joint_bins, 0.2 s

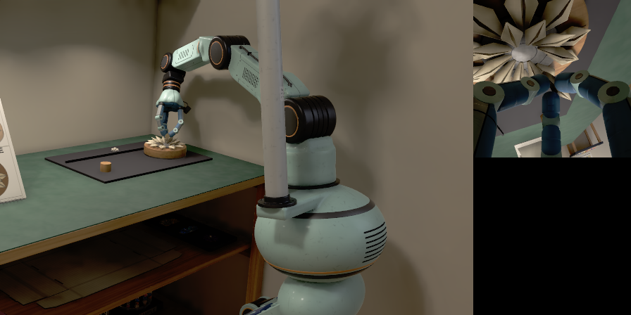R joints 16 54 46 19 97 -170, 545 -85 85, -33 39 -86, -79 38 48, 8, tips 0 -11 145, 11 5 145, -11 5 145. Torso joints 188. Base. Camera -804 1252 518, 60 -76 -25, -77 -63 9

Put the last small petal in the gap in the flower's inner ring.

126 138 114 124 136 127 8 128 128 128 128 128 128 128 128 128 128 128 128 128
